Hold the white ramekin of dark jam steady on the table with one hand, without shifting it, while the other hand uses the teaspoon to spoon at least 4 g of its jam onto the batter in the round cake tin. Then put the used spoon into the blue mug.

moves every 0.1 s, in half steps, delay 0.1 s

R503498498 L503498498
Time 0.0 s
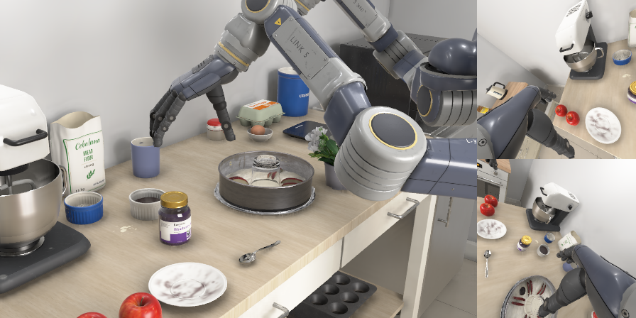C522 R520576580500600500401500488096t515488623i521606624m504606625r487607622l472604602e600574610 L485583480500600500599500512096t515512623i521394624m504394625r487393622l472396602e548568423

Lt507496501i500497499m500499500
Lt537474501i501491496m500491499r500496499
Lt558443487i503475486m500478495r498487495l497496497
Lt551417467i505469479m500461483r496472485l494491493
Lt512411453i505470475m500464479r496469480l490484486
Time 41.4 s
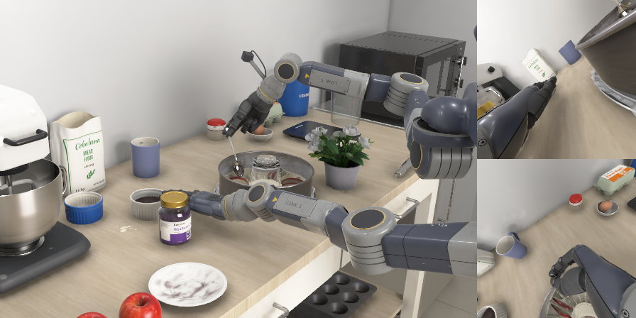C522 R497632627440567457489546588000t513540624i522550625m507553625r490543556l478542551e608598610 L478671565458588524572548450028t555396574i526359600m504347602r482355597l460377585e563627475

R481472488488500496500
R473464481483502494500
R463466469475508494500i497490496
R456474457472512496500
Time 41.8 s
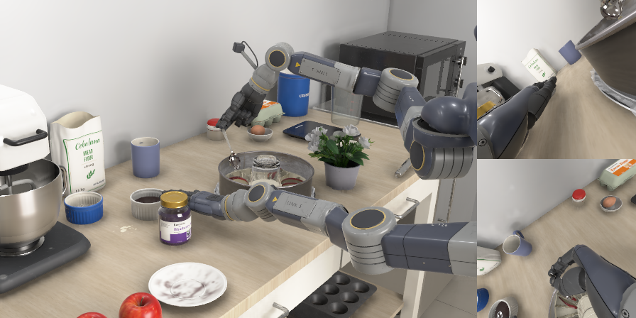C522 R492626624442565451492556583000t514540624i524550625m507552625r490543556l478542551e601596609 L478671565458588524572548450028t555396574i526359600m504347602r482355597l460377585e563627475

R446484453472516500500
R438496451474520504500
R430506449477522504500
R422512451480524505500
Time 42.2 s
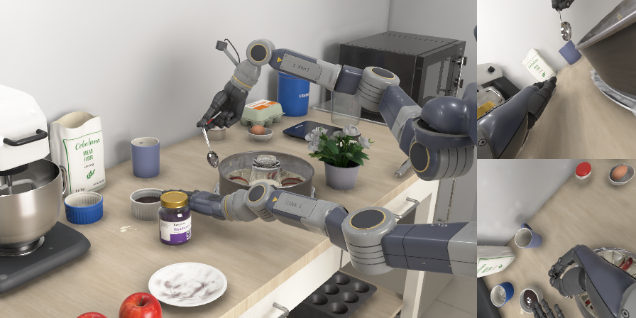C522 R478623614435554447502572570000t514540624i524550625m507552625r490543556l478542551e588595606 L478671565458588524572548450028t555396574i526359600m504347602r482355597l460377585e563627475

R417514451482526509500 Li500500499
R420516452482526509500
R427520455485524506500t507517494
R434526460491522505500t507519492i497489495m498491495 Li501496495
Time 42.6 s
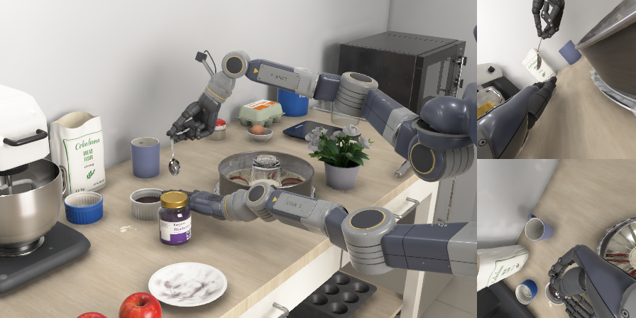C522 R460626604423543453510581558000t514540624i524550625m507552625r490543556l478542551e575597602 L478671565458588524572548450027t555396574i526361602m504347602r482355597l460377585e563627475

R447532466498520504500t508520492m498490495 Lr499502502
R463536473504516502500t508522491i497488494m498489494
R478530483505512501500
R489518490503508501500i496488494 Li500497496
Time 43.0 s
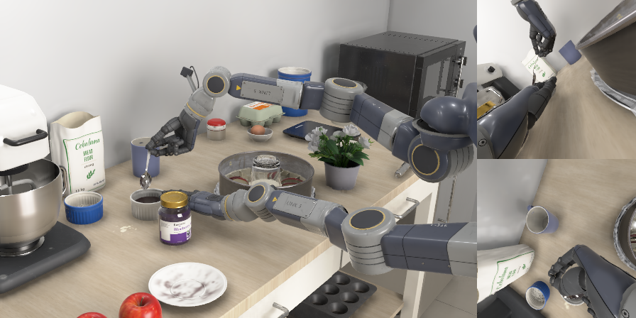C522 R449634597416541464516582555000t515540624i525550625m505552625r490543556l478542551e565599596 L478671565458588524572548450028t555396574i527360601m504347602r482355597l460377585e563627475

R497508495i494487494 Lr500502502
hold
R502498499
Rt505521491i500486494
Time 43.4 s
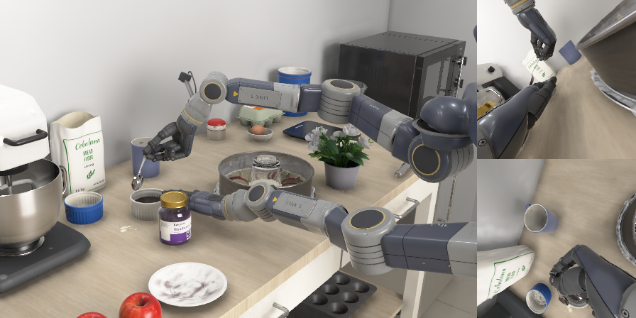C522 R447636597415541466517581555000t516541624i520553626m505550624r490543556l478542551e564600595 L478671565458588524572548450028t555396574i526360601m504347602r482355597l460377585e563627475

R503498498502500499500t504519492i502488495m501494497
R508500498501496495500t502517493i501489496m501496498
R512506497501490490500t500515494m501498499
R512516497499486487500t499513495i497489495m500498499
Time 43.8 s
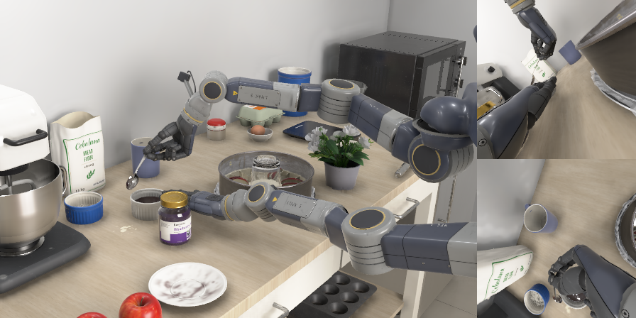C522 R448636597417544465518581556000t519541624i524552626m506549624r490543556l478542551e564600595 L478671565458588524572548450028t555396574i526360601m504347602r482355597l460377585e563627475

R510528497499488487500t499512495i497488495m500498499 Lr500502503
R507534496497492488500t499511496i497489496
R505534497497496490500t499511496m500498499
R502528496495498491500i497491496 Lr500502502
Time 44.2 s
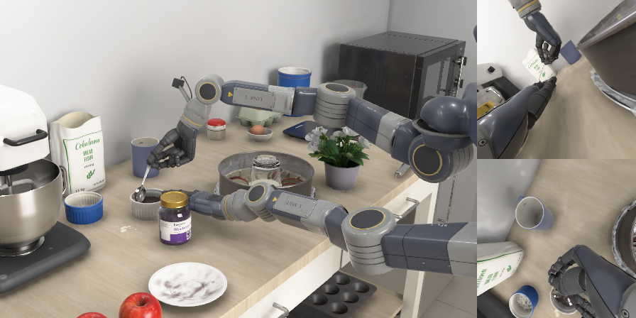C522 R450643596425550458522580557000t518540624i524551626m506550624r490543556l478542551e561602593 L478671565458588524572548450028t555396574i526360601m504347602r482355598l460377585e563627475

R504522495491500493500t499511496 Lr500501501
R504520495488500496500i497492496
R502518496486498497500 Lr500502502
R502512496487498498500i498492497 Lm501505506
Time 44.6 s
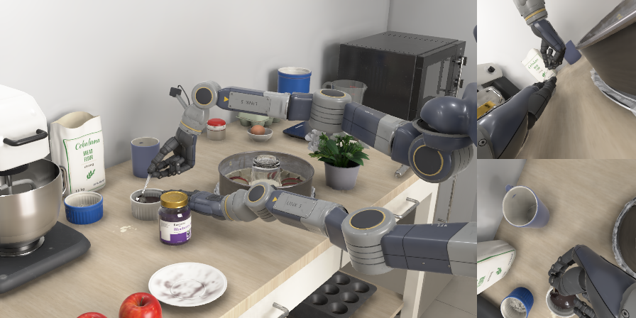C522 R450648596427551454525582551000t517540624i524551625m506551624r490543556l478542551e559605592 L478671565458588524572548450028t555396574i526359601m504347602r482355597l460377585e563627475

R503508498491500501500i498492497m500498499
R503504498t499510496
R502500499
hold
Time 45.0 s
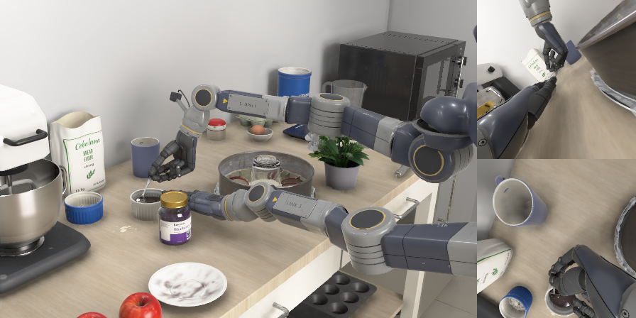C522 R451650595428548450525585546000t516540624i523551625m507551625r490543556l478542551e558607591 L478671565458588524572548450028t555396574i526359601m504346602r482355597l460377585e563627475

hold
hold
hold
Lm501506505
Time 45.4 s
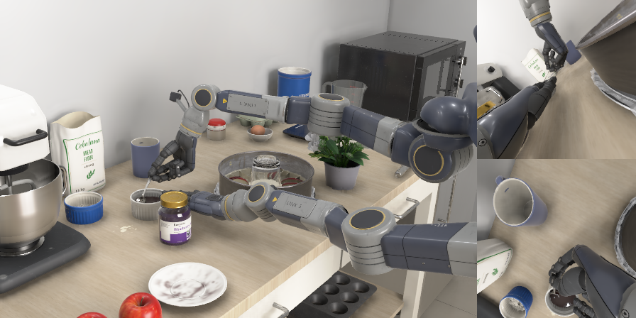C522 R450650595428548451525585546000t516540624i523551625m507552625r490543556l478542551e558607591 L478671565458588524572548450028t555396574i526359601m504346602r482355597l460377585e563627475

Rt499508498i499495498
Rt500503499i500498499m500499500 Lm501505505
Rt500499500i500501500m500501500 Lm501506506
Rt500498500i500502500m500502500 Lm501505506
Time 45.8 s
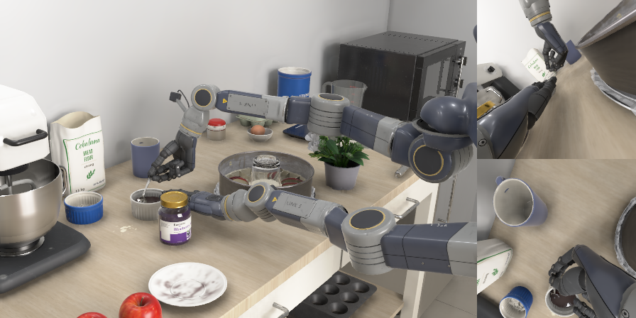C522 R450650595428548451525585546000t516539624i524552626m507552625r490543556l478542551e558607591 L478671565458588524572548450028t555396574i526359601m504346601r482355597l460377585e563627475

Rt500497500i500503500m500504500 Lm501506507
Rt500496500i500504500m500505500
Rt500493500i500509500m500508500r500498504l501498502
Rt499495500r500499504l500499503 Lm501506506
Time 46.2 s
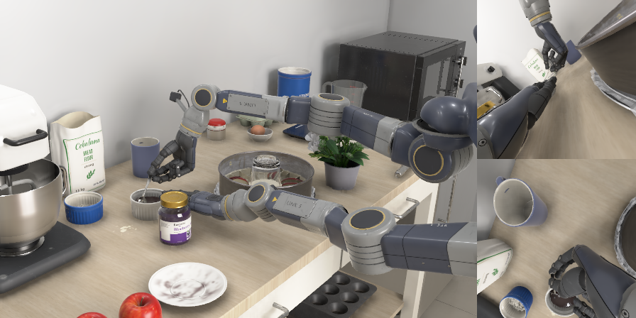C522 R450650595428548451525585546005t516535624i524555625m507556625r490543556l478542551e558607591 L478671565458588524572548450028t555396574i526359601m504346602r482355597l460377585e563627475

Rr500498507l501498506
Rl500499504
Rr499500504 Lr500502503
R503498498501506502500r500500502l500500502
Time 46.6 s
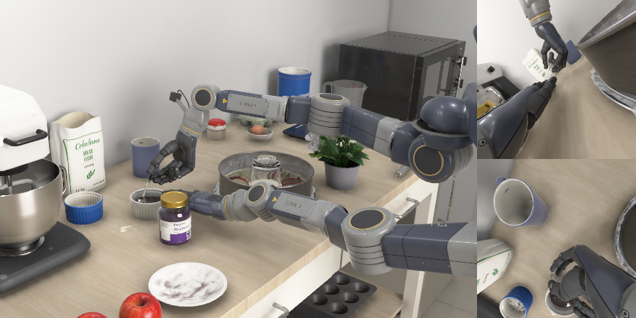C522 R450650595428548451525585546015t515531624i524562625m507562625r490541563l478539557e558607591 L478671565458588524572548450028t555396574i526359601m504347602r482355597l460377585e563627475

R505498497502512503500r500500502
R506498494504522507500 Lr500501501
R506500494506530510500r500500502l501500501 Lr500502502
R506500494506532510500r500499501
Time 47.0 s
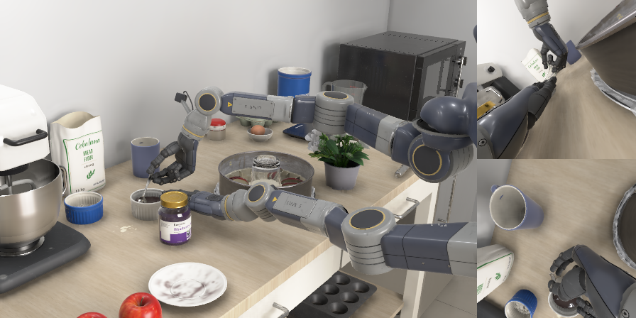C522 R451650595420546461527585545015t515531624i524562625m507562625r490541565l478539558e561606594 L478671565458588524572548450028t555396574i526359600m504347602r482355597l460377585e563627475

R505498492506534510500l500500501 Lm501506507r500502502
R504500491506534510500
R505500492504532511500 Lr500502502
R503500493504532511500
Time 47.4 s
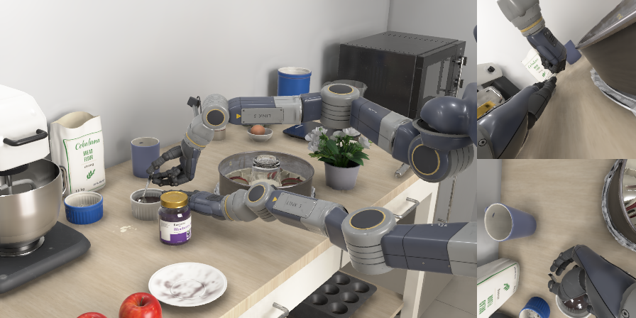C522 R451650595410541485531585542015t515531624i524562625m507562625r490540566l478539559e565603596 L478671565458588524572548450028t555396574i526359600m504347602r482355597l460377585e563627475

R503500493506534510500
R502500492506534510500 Lr500502502
R503500493503532510500
R503500493502526508500
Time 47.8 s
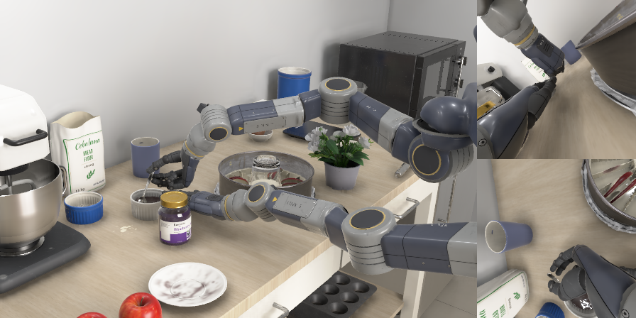C522 R451650595406533510534586537015t515531624i524562625m507562625r490540566l478539559e563599594 L478671565458588524572548450028t555396574i526359600m505347602r482355597l460377585e563627475

R502498496503518505500 Lm500506506
R502498496502510503500
hold
R502498499500500500500
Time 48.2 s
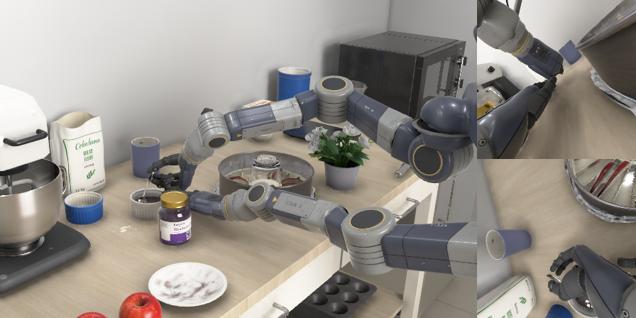C522 R451650595407529521535587535015t515531624i524562625m507562625r490540566l478539559e560598592 L478671565458588524572548450028t555396574i527359600m504347602r482355597l460377585e563627475

hold
hold
R500500500t500503500i500495500m500497500 Lm501505506
Rt500504500m500496500
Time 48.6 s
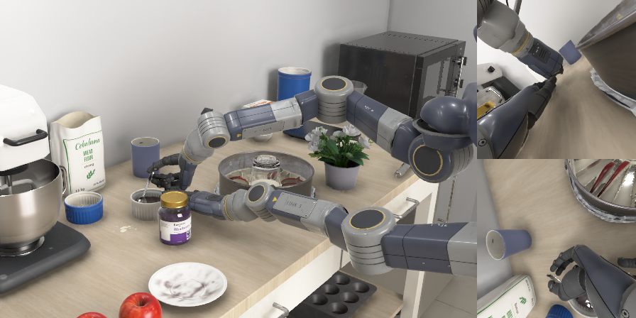C522 R451650595407530521535587535015t515531624i524562625m507562625r490540566l478539559e560598592 L478671565458588524572548450028t555396574i527359600m504347602r482355597l460377585e563627475

R499500498i500494500
Rt500504500i500494499m500496500 Lm501505505
Ri500494500m500496501 Lm501506506
Rt500503500i500495500m500496500 Lm501505505
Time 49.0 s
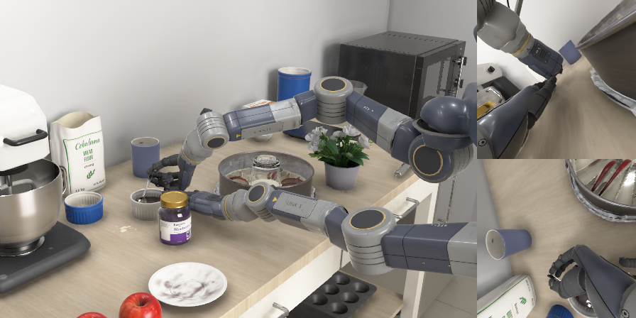C522 R450650595407530521535587535005t515536624i524555625m507557625r490540566l478539559e560598592 L478671565458588524572548450028t555396574i527359600m504347602r482355597l460377585e563627475

Rt500504500m500495500
Rm500496500 Lr500502503
Rt501504499i499497499m499498499
Rt501509497i498494498m499497498r500500498l501500498
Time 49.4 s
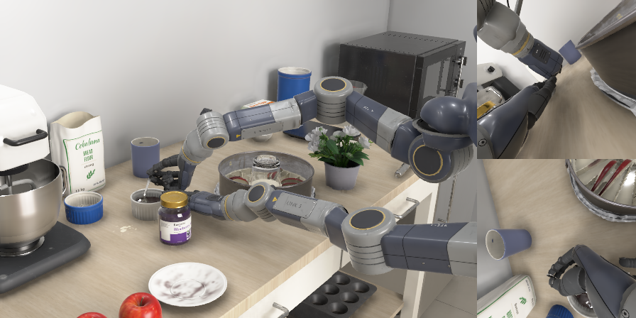C522 R450651595407530521535587535000t515537625i524552626m507553626r490540566l478539559e560598592 L478671565458588524572548450029t555396574i527359600m504346602r482355597l460377585e563627475

Rt502513495i498492497m499495496r500500497 Lr500501502
Ri498493497l501500497 Lm501506506
R499496498500494500500t502514495i498492497m500493497r500500497
R496496500503486501500r500500497l500500498
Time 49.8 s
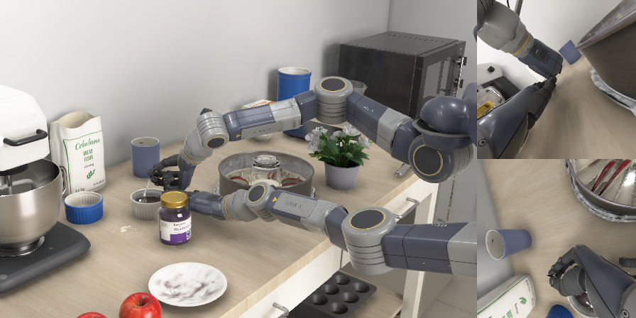C522 R450650595407530520535587535000t515539624i524551625m506552624r490540563l479539557e560598592 L478671565458588524572548450028t555396574i527359600m504347602r482355598l460377585e563627475

R489496502503478501500r500500497l500500498 Lr500503503
R487496501502472499500m499494497r500500497l500501498 Lr499502501
R486494504496472498500 Lr500502502
R485492506486472497500r500501497l500501498 Li500500499r500501500
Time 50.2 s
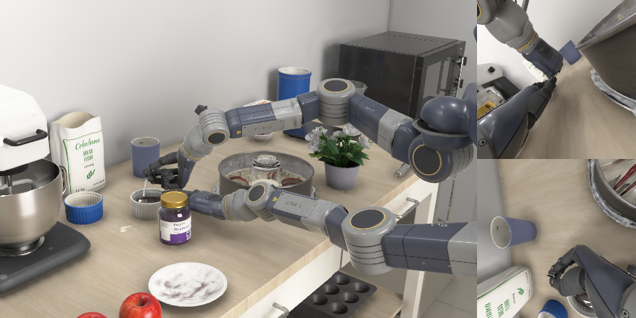C522 R448650594405530504529586541000t515539624i524550626m507552625r490540560l479540554e562600594 L478671565458587524572548450028t555396574i527359600m504348603r482356599l460377585e563627475

R483488510481474495500 Lr500501500
R482484509477474493500 Lr500501499
R480476505477472497500r499501499l500501498 Li500496495r500501499
R481472504482470501500 Lr500501499
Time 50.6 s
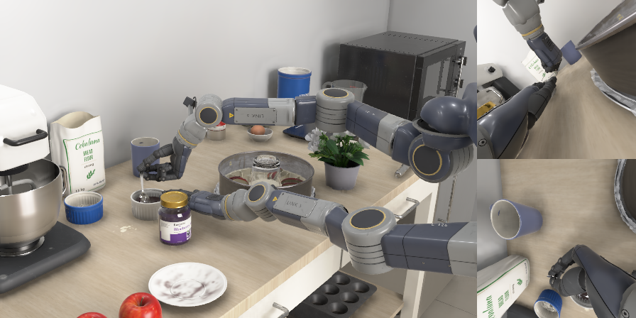C522 R443647596408533480525591533000t514539624i523549625m507553625r490540557l479541552e561605594 L478671565458587524572548450027t555396574i526361603m504348603r482356599l460377585e563627475

R488474503489472504500 L508504493r499500498
R491478501493480504500i499494498m499492496r500501499 Lr499499496
R497488499497490502500 L506506494r499498495
Lm500504505r499498495
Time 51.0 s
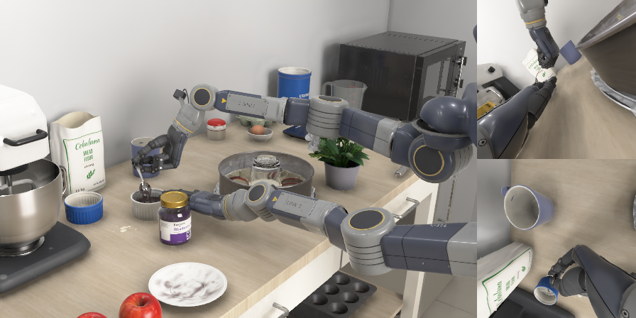C522 R440642596412528462518594528000t514539624i524550626m507553625r490542556l478542551e557608590 L478671565458588524572548450028t555396574i526360601m505347602r482355597l460377585e562627474

R503498498 Lr500497495
Lr501500501
Lr501500502
Lr501502505
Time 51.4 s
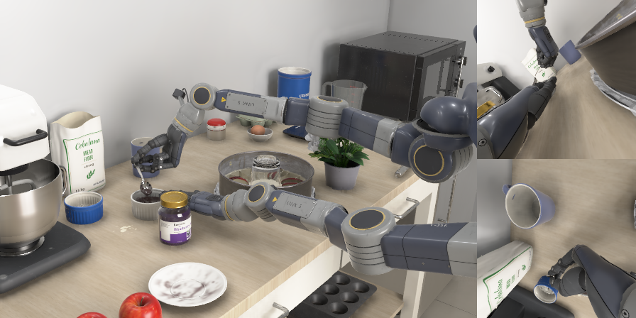C522 R440642596412528461517594528000t514539624i524549625m507552625r490542556l478542551e557608590 L479671565458588524572548450028t555396574i526360601m504346602r482353593l460377585e562627475

Lr500502503
hold
R504492500
R507484503498502501500
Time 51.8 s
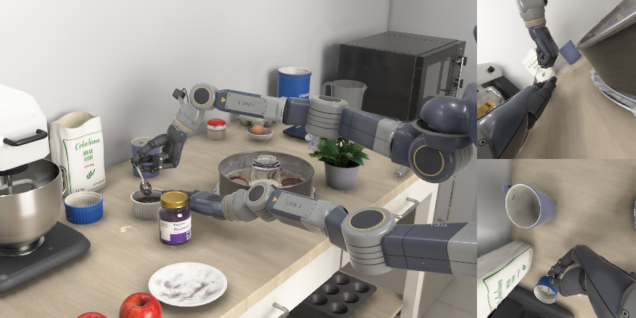C522 R440642596412528461518594529000t514539624i524549625m507552625r490542556l478542551e557608590 L478671565458588524572548450028t555396574i526359601m504347602r482355598l460377585e562627475

R510470508495504499500 L506504494
R515454514492506498500 Lr500500499
R525446518492504498500 Lr500500498
R538450521493500497500 Lm501504504r500500498
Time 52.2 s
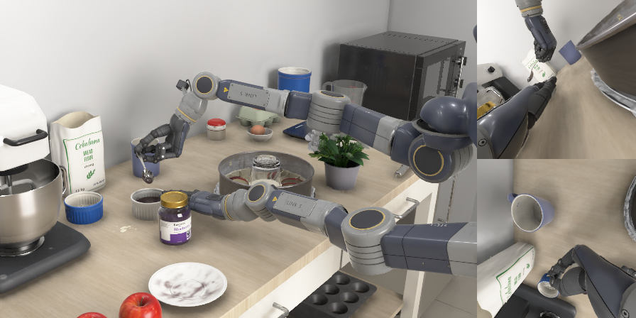C522 R443635599411527463519595524000t514539624i524549625m507552625r490542556l478542551e558605591 L478671565458588524572548450028t555396574i526359601m504347603r482355598l460377585e562627475

R556458523500490496500 L506504494r500500498
R572468522505480492500 Lr500500497
R581476522507474491500
R585480521508470490500 Lr500502500
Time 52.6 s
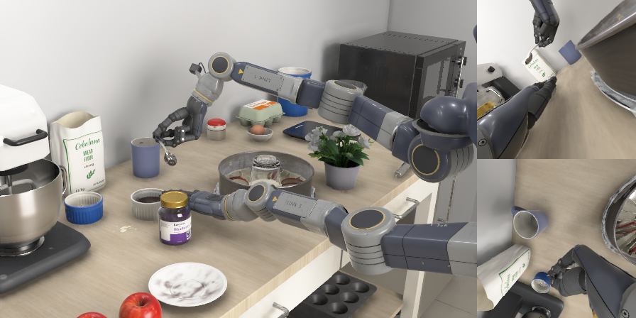C522 R455627604416532455521594526000t514539624i524549625m507552625r490542556l478542551e565601596 L478671565458588524572548450028t555396574i526359601m504347602r482355597l460377585e562627475

R584480524511470491500t504514495i497494497r500501499 L506502494r500501498
R583480525513472495500 Lr500500498
R574488530518478499500 Lr500500499
R565494538524486502500 Lr500500501
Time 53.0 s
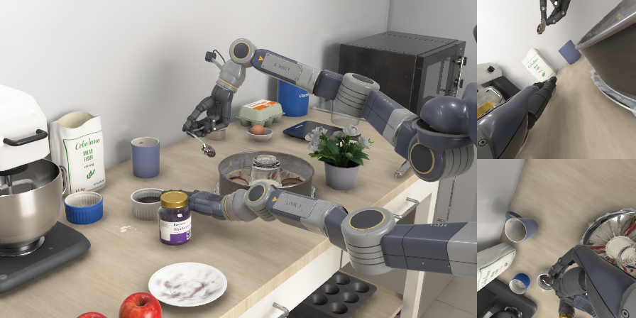C522 R474623609429540442519590539000t515539624i523550625m507552625r490543556l478542551e576598602 L478671565458588524572548450028t555396574i526359601m504347602r482356594l460377585e562627475

R557500545529492506500 Lr500500502
R552502548531494509500 Lr500501503
R549506547532494511500 L506504494
R546510542531496512500 Lr500501503
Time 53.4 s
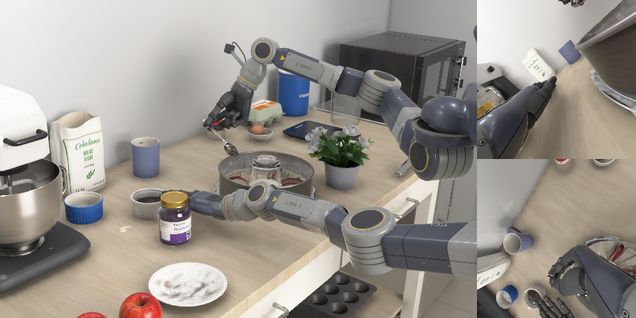C522 R486624620430549448511580559000t515539624i523550625m507552625r490543556l478542551e590597607 L479671565458588524572548450028t555396574i526359601m504346602r482355596l460377585e562627475

R539516535525498515500 Lr500502504
R533522527522498517500 L504502495r500501502
R527526521520498518500
R524526516517498518500
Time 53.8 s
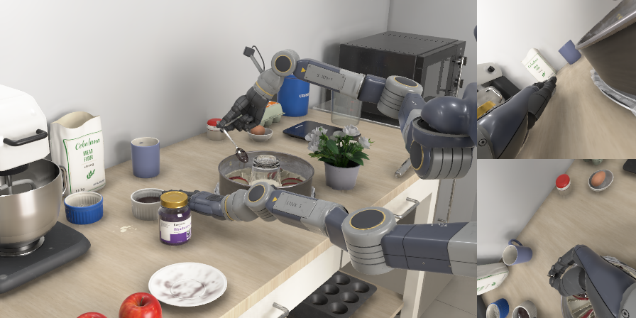C522 R493628628425550456501567574000t515539624i523550625m507552625r490543556l478542551e604601610 L478671565458588524572548450028t555396574i526359601m504346602r482355597l460377585e562627475

R519522512513498513500 L506504494
R513514506508498509500 Lr500501502
R507506503
R504500500501500502500
